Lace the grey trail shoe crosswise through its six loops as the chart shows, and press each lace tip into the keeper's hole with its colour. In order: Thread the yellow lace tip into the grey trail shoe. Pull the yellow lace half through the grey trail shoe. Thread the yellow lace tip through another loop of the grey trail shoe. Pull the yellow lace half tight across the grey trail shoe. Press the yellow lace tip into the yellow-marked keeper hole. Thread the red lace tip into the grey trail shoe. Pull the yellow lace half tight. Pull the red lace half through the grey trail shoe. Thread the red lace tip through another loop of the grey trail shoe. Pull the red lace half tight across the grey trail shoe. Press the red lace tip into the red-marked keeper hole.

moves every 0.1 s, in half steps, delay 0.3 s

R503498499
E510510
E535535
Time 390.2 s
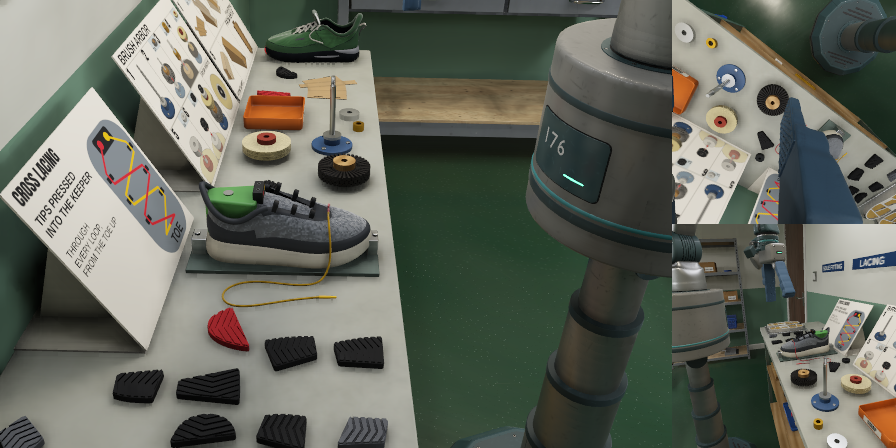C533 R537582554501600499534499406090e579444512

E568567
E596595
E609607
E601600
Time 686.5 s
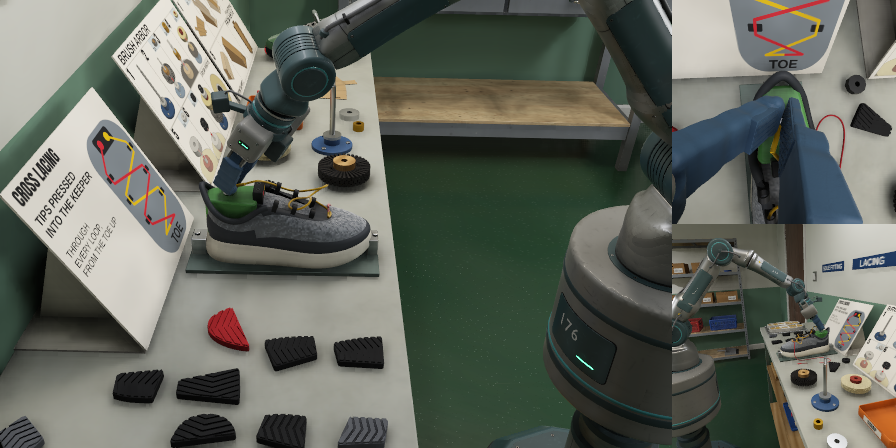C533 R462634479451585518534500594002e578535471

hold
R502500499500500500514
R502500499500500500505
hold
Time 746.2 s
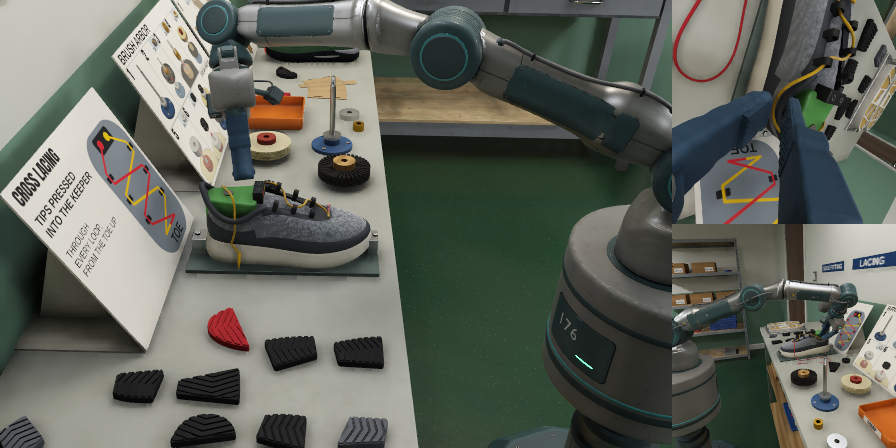C533 R468637491516579440509439422013e549581502

R504504513575498512500
R502504512575500512500
R501506504553500512500
R502510498527498510500
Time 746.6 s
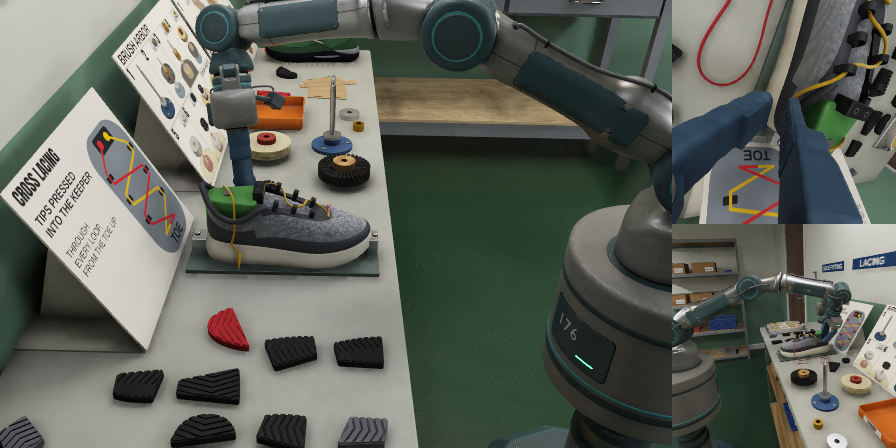C533 R468642493513592463512461409013e552570495

R502508498
R503500496
hold
hold
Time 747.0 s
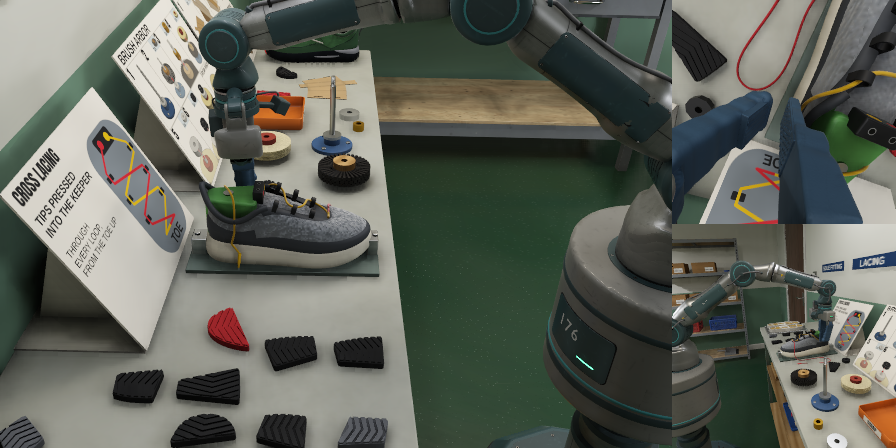C533 R468644494506600500514499401013e557558484

R503478505
R503460508
R499448504502490502500
R497448493506478503500
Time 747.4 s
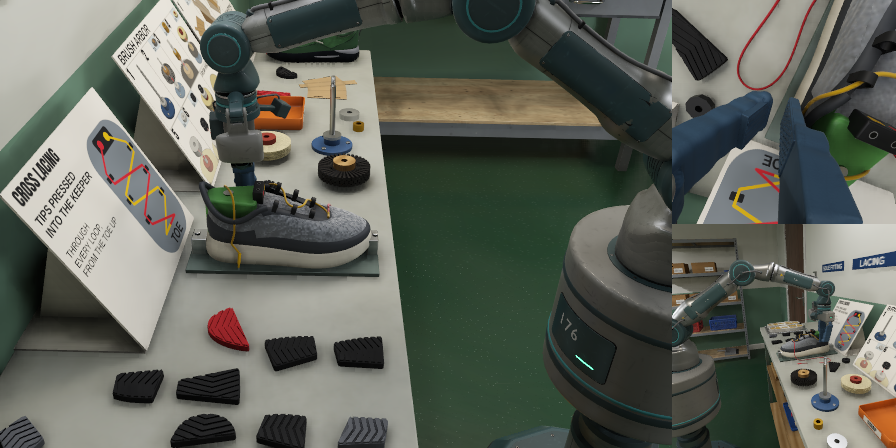C533 R468645494505600500515500401013e557557484

R491454482509456508500
R485462476510436510500
R483466475513428513500
R482470473512432512500
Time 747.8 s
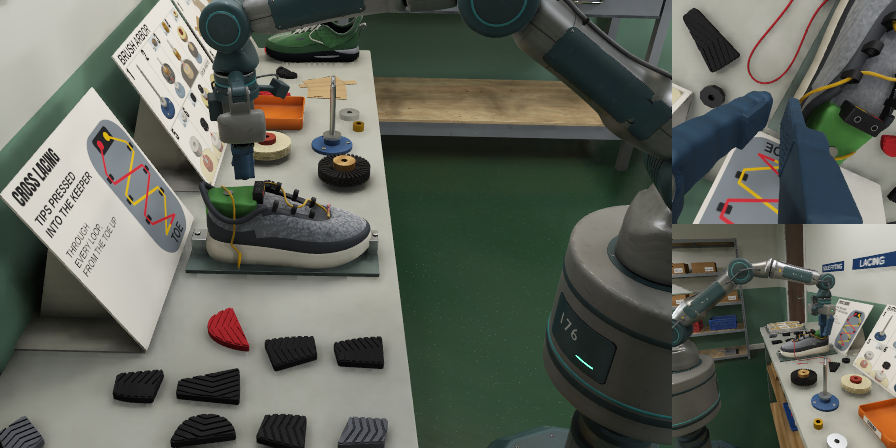C533 R468636495504600502522502403013e559555483

R489480483507456507500
hold
hold
hold
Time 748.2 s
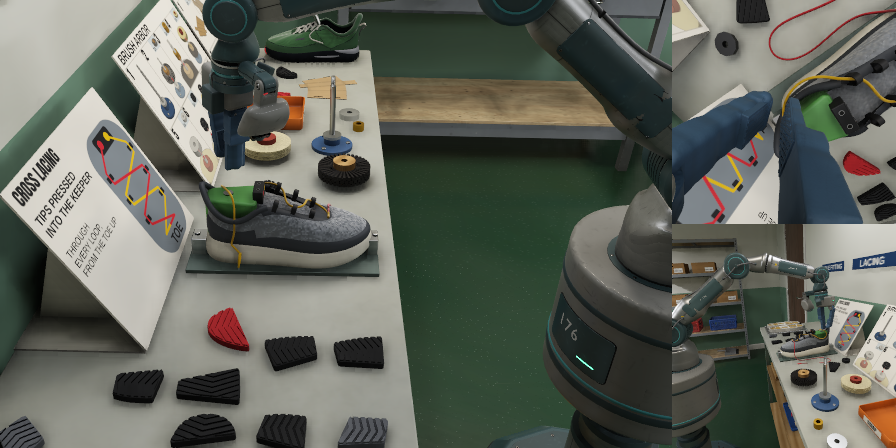C533 R464629490493599509561511421013e563549479

R517492497492526508500
R528488494483552517500
R536484495479562521500
R535488495480562523500
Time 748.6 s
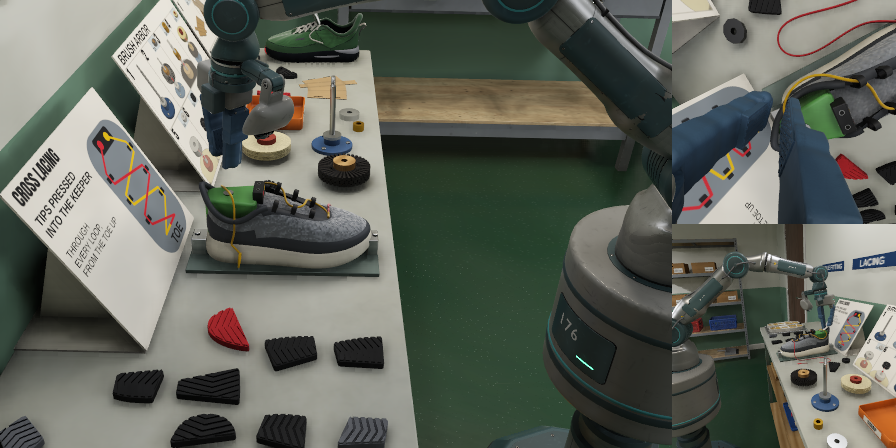C533 R463628489491599510570513430013e563549478

R531494496481562524500
R527498495485560524500
R526508496490560526500
R523514495495558526500
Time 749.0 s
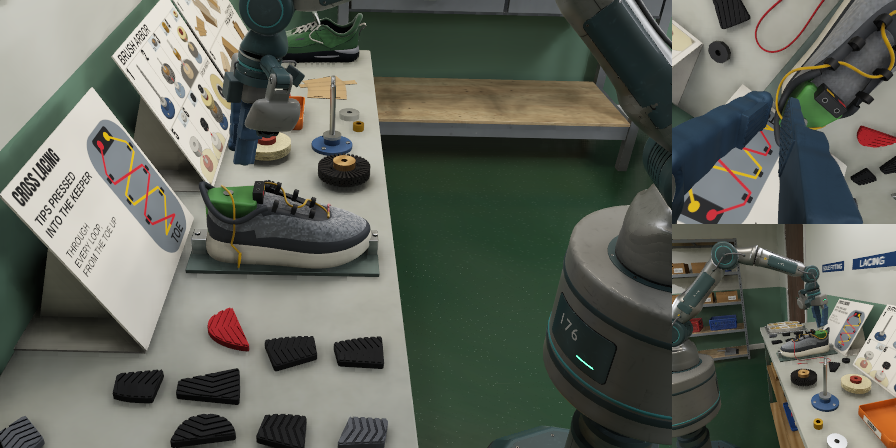C533 R469626488479598503533510406013e574538479

R518512496498548522500
R514510496498538516500
R514508499499532515500
R512508499499530513500
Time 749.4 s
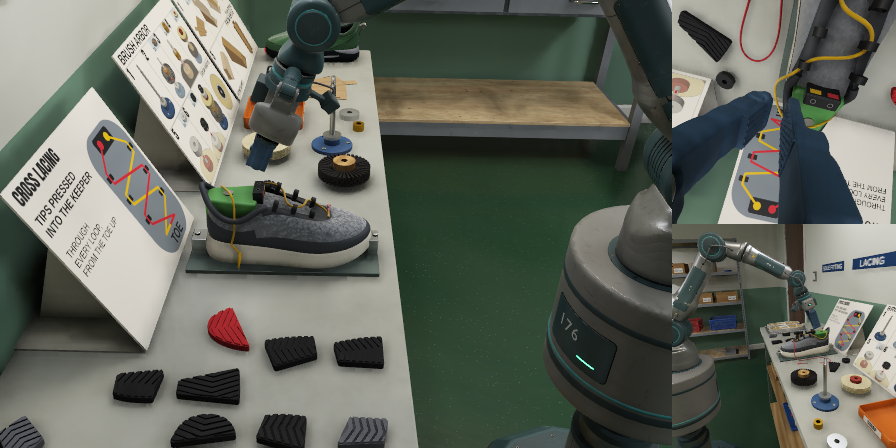C533 R474629488463593508487504401013e585530477

R509502497501518508500
hold
hold
hold
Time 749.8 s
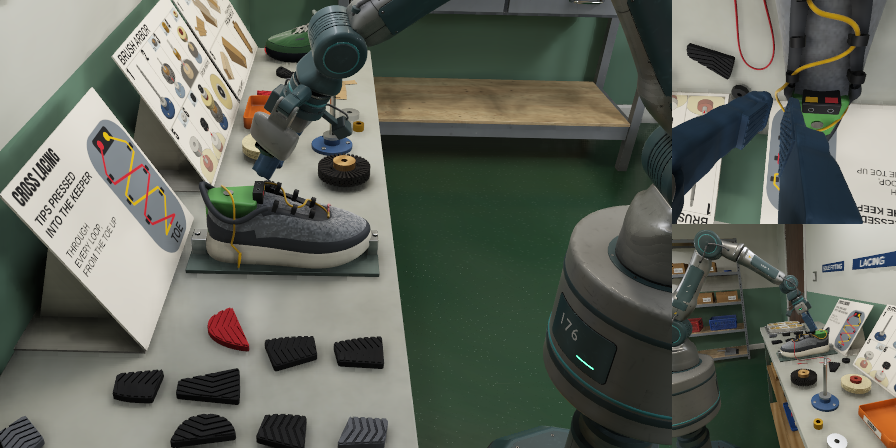C533 R476631488456588518462500407013e588528475

R503506501
R502514504
R503516507
R504510509
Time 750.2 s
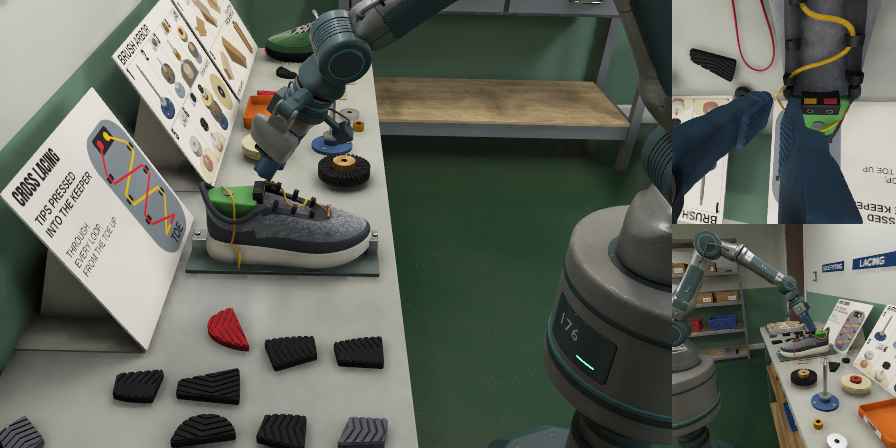C533 R477631488456587520460500408013e588528474

R505506511497500499500
R502506514498500496500
R501508517495496489500
R498510516494490481500
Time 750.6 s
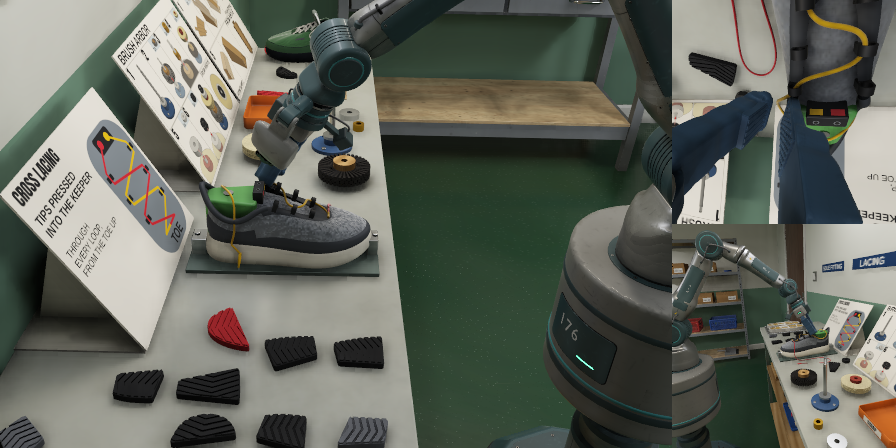C533 R477635489456588520460500408013e587528475

R495512513491486473500
R493516509490482470500
R489516506489476466500
R489514504490472463500
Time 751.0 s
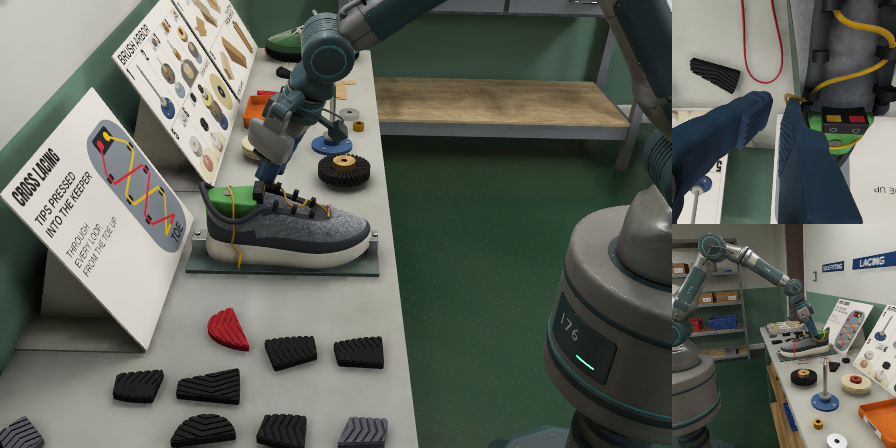C533 R476637493465592514464501407013e584531478

R486514504493466467500
R484512501496462472500
R480508501499462482500
R478504499501466490500
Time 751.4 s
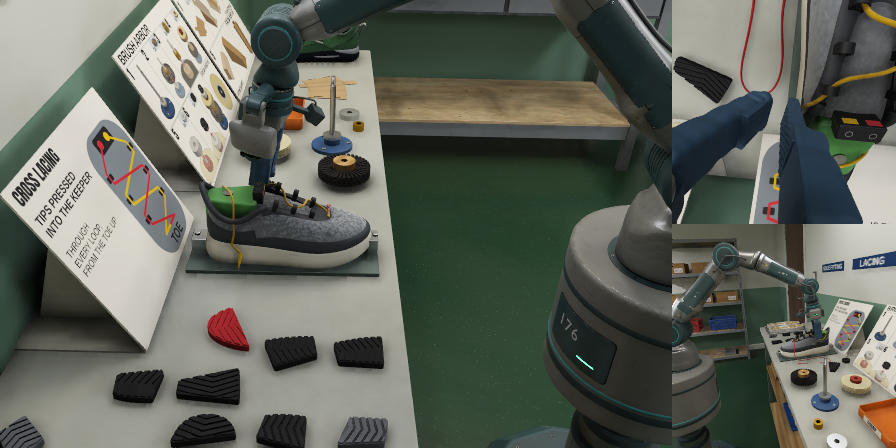C533 R473641494488599502483500402013e571541482

R488500498500478496500
hold
hold
R504478502499494506500
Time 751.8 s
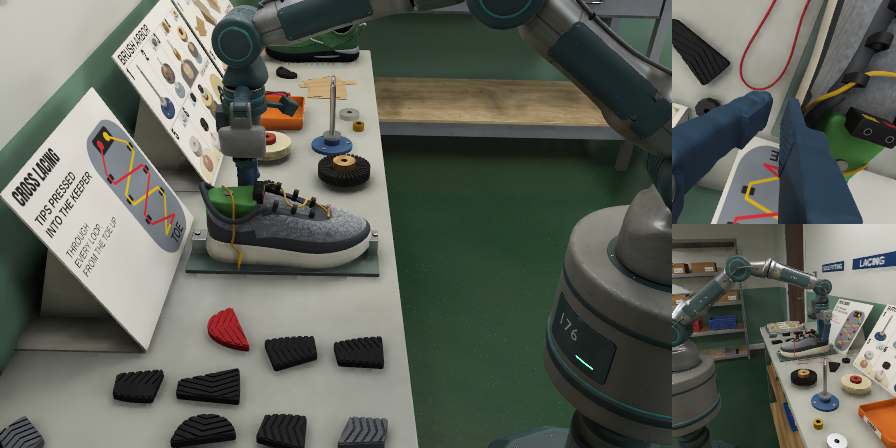C533 R468643494500600500509500400013e561553484

R501460506499484510500
R502448500496474514500
R501450492493466517500
R496458479487452524500
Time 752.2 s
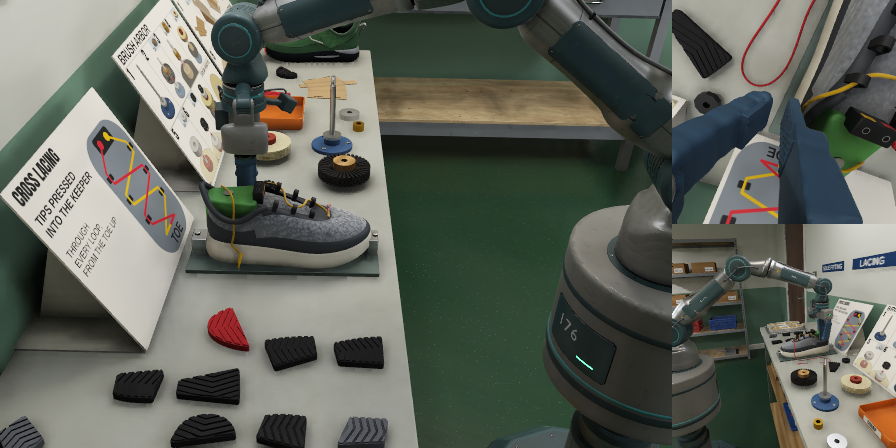C533 R468640495498600499515500401013e561552484

R495468467481440528500
R494476463479434530500
R494480462476434530500
R497486463473434530500
